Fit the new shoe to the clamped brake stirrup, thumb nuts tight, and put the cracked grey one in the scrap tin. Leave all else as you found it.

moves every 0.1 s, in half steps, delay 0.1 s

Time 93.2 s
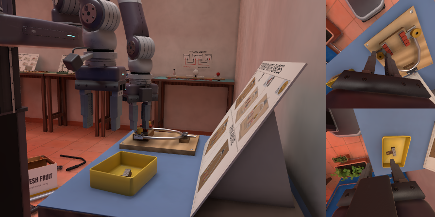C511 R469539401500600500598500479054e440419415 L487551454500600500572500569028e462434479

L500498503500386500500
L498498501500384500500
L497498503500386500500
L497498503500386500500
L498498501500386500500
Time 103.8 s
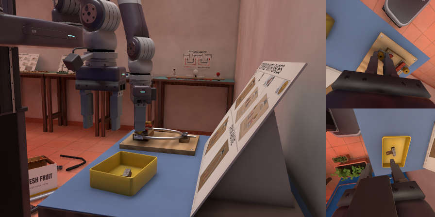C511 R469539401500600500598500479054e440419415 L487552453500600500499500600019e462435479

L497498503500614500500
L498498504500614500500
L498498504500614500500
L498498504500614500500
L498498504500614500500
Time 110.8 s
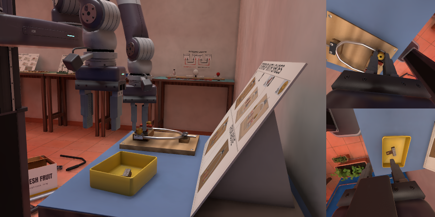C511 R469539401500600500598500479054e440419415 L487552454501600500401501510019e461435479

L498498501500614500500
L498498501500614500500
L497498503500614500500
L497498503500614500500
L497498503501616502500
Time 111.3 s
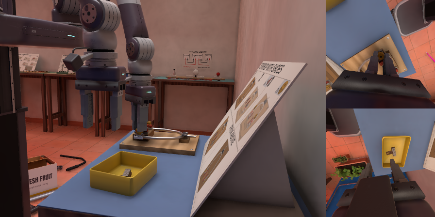C511 R469539401500600500598500479054e440419415 L487552453501600500459501591018e461435479

L497498503501616502500
L497498503501614502500
L497498503500614500500
L498498504500614500500
L498498504500614500500
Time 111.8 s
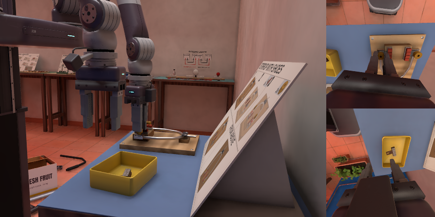C511 R469539401500600500598500479054e440419415 L487552453501600500558500582018e461435479

L498498504501614502500
L498498504501614502500
L498498504500614500500
L498498504500616500500
L500498506500614500500
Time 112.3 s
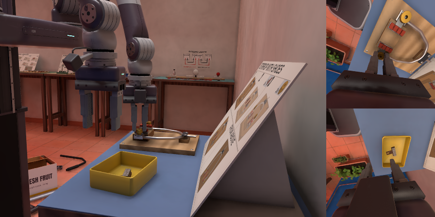C511 R469539400500600500598500479054e440419415 L487552453500600500600500491018e461436479

L500498506500614500500
L500498506500614500500
L500498506500616500500
L500498506500616500500
L501498504500614500500
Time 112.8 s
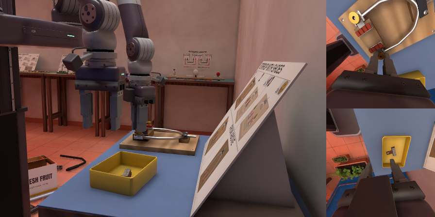C511 R469539400500600500598500479054e440419415 L487552453500600500542500409018e461436479

L501498504500614500500
L501498504499614498500
L500498503499606498500
L500498503500568500500
L500498503500526500500
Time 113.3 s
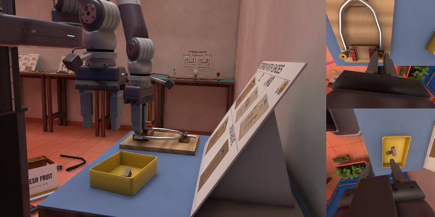C511 R469539401500600500598500479054e440419415 L487553454500600500448500414018e461436479

hold
hold
L500498503500500500510
hold
hold
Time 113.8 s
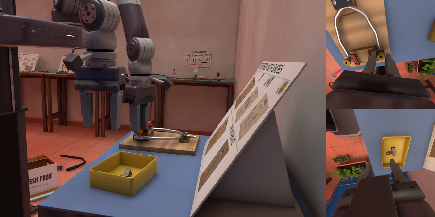C511 R469539401500600500598500479054e440419415 L487553454500600500444500417028e461436479

hold
L498498501499492498500
L498498501499452498500
L498496501500408500500
L500494503500386500500
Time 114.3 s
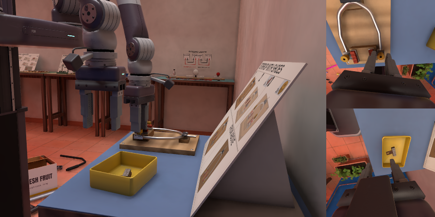C511 R469538401500600500598500479054e440419415 L487552454500600500474500403028e461435479

L500494503500382500500
L497498503500382500500
L498498501500382500500
L498498501500382500500
L498498501500382500500
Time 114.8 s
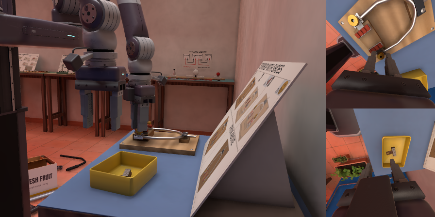C511 R469538401500600500598500479054e440419415 L487552454500600499573499431028e461435479

L497498503500382500500
L500498503500382500500
L500498503500384500500
L498498501500384500500
L498498501500382500500
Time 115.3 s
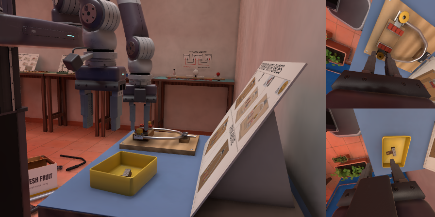C511 R469539401500600500598500479054e440419415 L487552454501600500595500530028e461435479

L498498501500382500500
L498498504500382500500
L497498503500382500500
L498498501500382500500
L498500501500382500500
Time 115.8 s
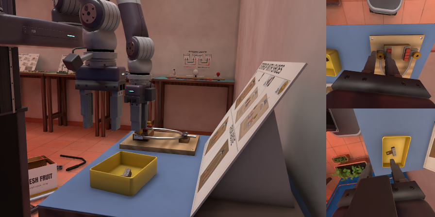C511 R469538401500600500598500479054e440419415 L487552454500600500518500598028e461435479

L500502503500382500500
L500502503500390500500
L498500501499430498500
hold
hold
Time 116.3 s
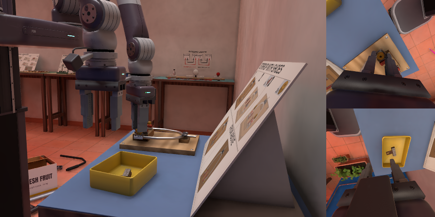C511 R469539401500600500598500479054e440419415 L487552453501600500447500585028e461436479

hold
hold
L497496503500500500472
hold
hold
hold
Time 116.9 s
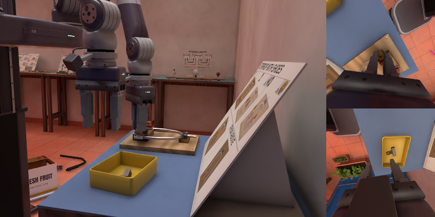C511 R469539400500600500598500479054e440419415 L487552453501600500447500585019e461435479

L497498503500508500500
L497498503500542500500
L497498503500582500500
L497498503500602500500
L497498503501606502500
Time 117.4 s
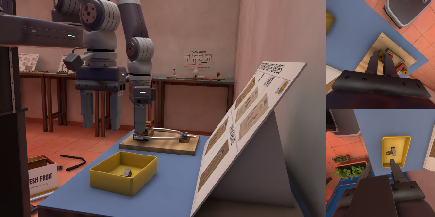C511 R469539401500600500598500479054e440419415 L487552453501600500494500600019e461435479

L497498503501606502500
L497498503501606502500
L497498503500606500500
L497498503500606500500
L497498503500606500500
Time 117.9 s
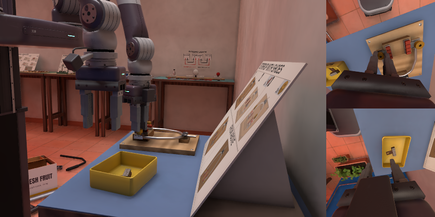C511 R469539401500600500598500479054e440419415 L487552453501600500578500562019e461435479

L497498503501606502500
L498498504501606502500
L498496504500608500500
L498496504500608500500
L498496504500606500500
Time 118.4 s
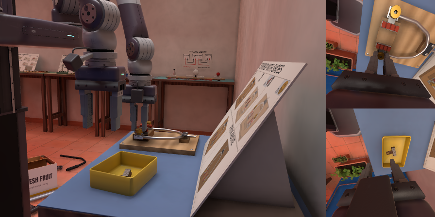C511 R469539400500600500598500479054e440419415 L487552454500600500596500471019e461435479

L498496501498606501500
L497498503498606501500
L497498503500608500500
L497498503500610500500
L497498503500610500500
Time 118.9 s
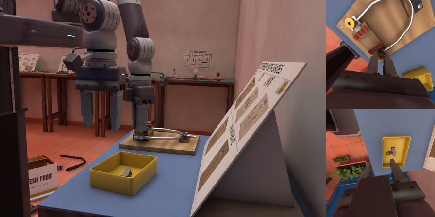C511 R469539401500600500598500479054e440419415 L487552453500600500531500405020e461435479

L497498503500602500500
L498498504500564500500
L500498503500526500500
hold
hold
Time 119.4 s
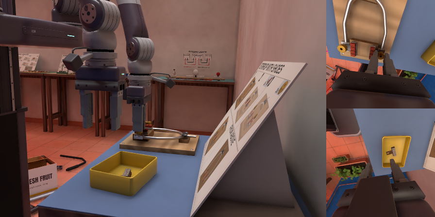C511 R469539400500600500598500479054e440419415 L487552453500600500483500401018e461435479

L500498503500544500500
L500498503500580500500
L497498503500564500500
L497498503500526500500
hold
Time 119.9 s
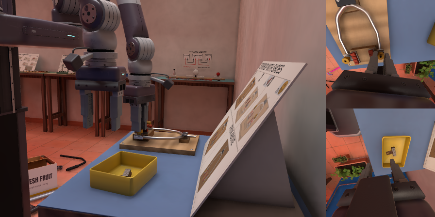C511 R469539401500600500598500479054e440419415 L487552453500600500448500415019e461435479

L500498503500502500500
hold
L500498503500502500511
hold
hold
hold
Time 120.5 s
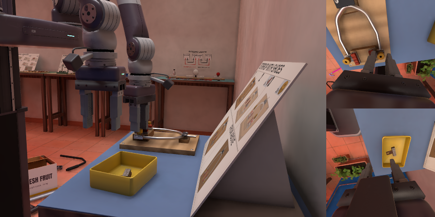C511 R469539401500600500598500479054e440419415 L487552454500600500447500415030e461436479

L497494503500496500500
L497482503500482500500
L498470507500462500500
L504470523500434500500
L507480544500412500500
L509492553500402500500
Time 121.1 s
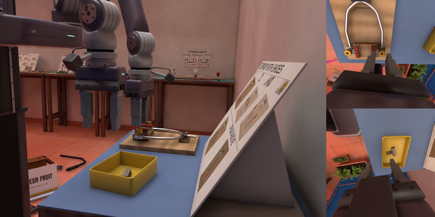C511 R469539400500600501598500479054e440419415 L487547457500600500480500402030e462430482

L509496556500400500500
L509498556502402499500
L510500557502400499500
L509500556501400502500
L508502554501404502500
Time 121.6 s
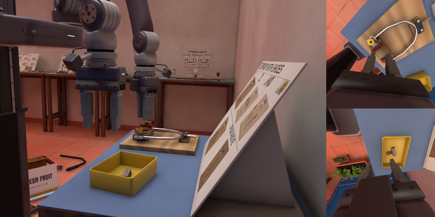C511 R469538401500600500598500479054e440419415 L490547471500600499565499424030e466427490

L507506544502416499500
L504512531502432499500
L500508516500460500500
L498502504500486500500
L498498501
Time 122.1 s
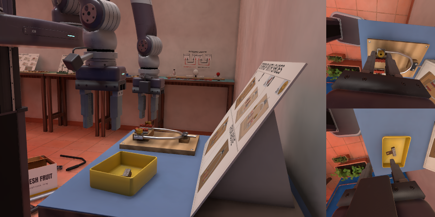C511 R469538401500600500598500479054e440419415 L492549479500600499596500473030e469428494

hold
L500500500500500500500
L500506500
L500512500
L498516501
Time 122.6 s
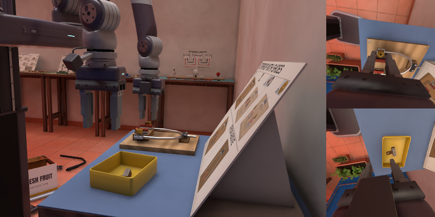C511 R469538401500600500598500479054e440419415 L492550479500600500596500473030e469429494

L498514501
L498508501
hold
hold
hold
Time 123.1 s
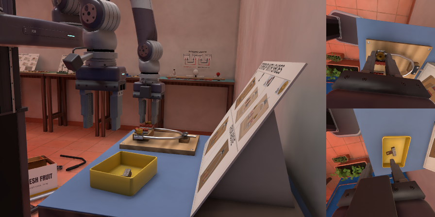C511 R469538401500600500598500479054e440419415 L492553479500600500596500473030e470431493

hold
L498496504500500500470
hold
hold
hold
L498496501500508500500
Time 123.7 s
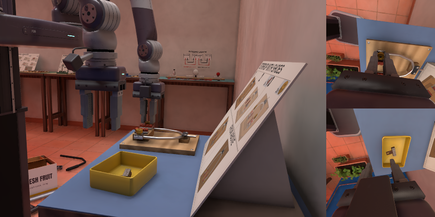C511 R469539401500600500598500479054e440419415 L492553479500600500596500473019e470431494

L498496501500546500500
L498496501500588500500
L498496501500610500500
L498498501500616500500
L498498501500616500500
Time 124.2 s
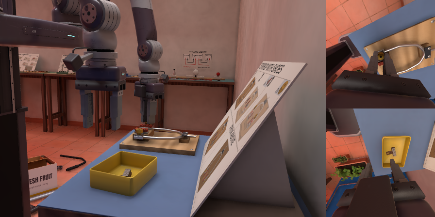C511 R469538401500600500598500479054e440419415 L492552479500600500554500416018e469431493

L498498501497608500500
L498498501497570500500
L498498501500530500500
hold
hold
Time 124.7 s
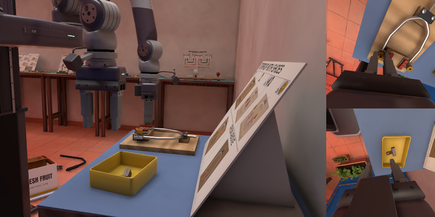C511 R469538401500600500598500479054e440419415 L492552479500600500506500400019e470431493

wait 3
L497498500500502500500
hold
hold
L497498500500546500500
L497498500500582500500
L498498501500564500500
L500498500500526500500
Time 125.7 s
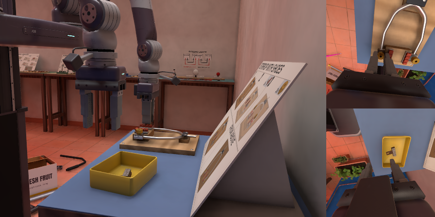C511 R469538401500600500598500479054e440419415 L492552479500600500469500405019e469431493

hold
hold
L500498500499500498517
hold
L498498501500498500500
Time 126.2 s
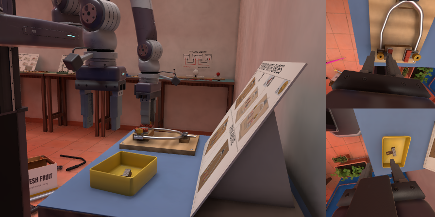C511 R469538401500600500598500479054e440419415 L492552479500600500466500406036e469431493

hold
L497496503500500500540
L497480503500500500540
L497462503500500500528
L492438509
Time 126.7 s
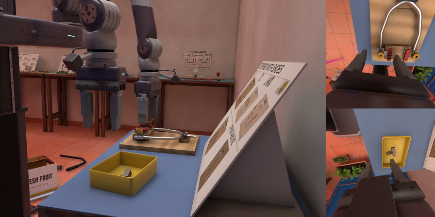C511 R469539401500600500598500479054e440419415 L492549479500600500466500406076e469427494

L486422520
L478416533
L473424539
L475442535
L481460524
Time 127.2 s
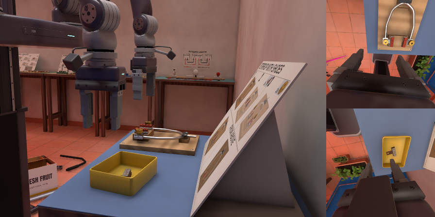C511 R469538401500600500598500479054e440419415 L487530486501600500466500406094e462409501

L491480514
hold
L498498501
hold
hold
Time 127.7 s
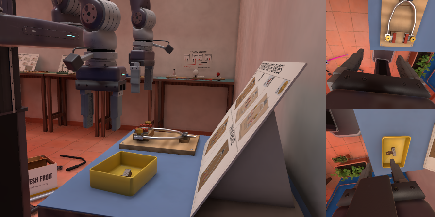C511 R469539401500600500598500479054e440420415 L486527488500600500466500406094e461407502

hold
hold
hold
hold
hold
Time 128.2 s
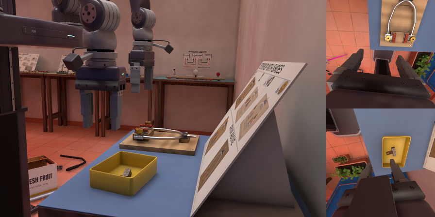C511 R469538401500600500598500479054e440419415 L486527488500600500466500406094e461407502

hold
hold
hold
hold
hold
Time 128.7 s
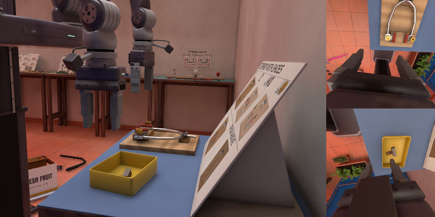C511 R469538401500600500598500479054e440419415 L486527488500600500466500406094e461407502

done
